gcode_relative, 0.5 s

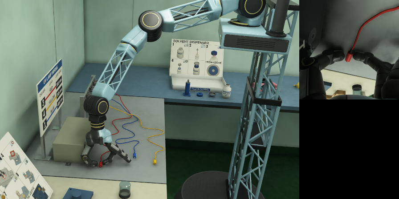R 647 539 4, -11 14 -98, -88 -48 3, 18, tips 0 -23 157, 30 125 157, 0 19 160, -30 125 157. Camera 288 1747 898, 12 -91 -41, -99 -15 6

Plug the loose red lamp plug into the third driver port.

G91 G1 X-0.6 Y0.4 Z0.0 A0.0 B0.0 C0.0 S6.9
M100 (thumb) 0.0 4.0 -0.7
M100 (middle) 0.0 -2.3 0.2
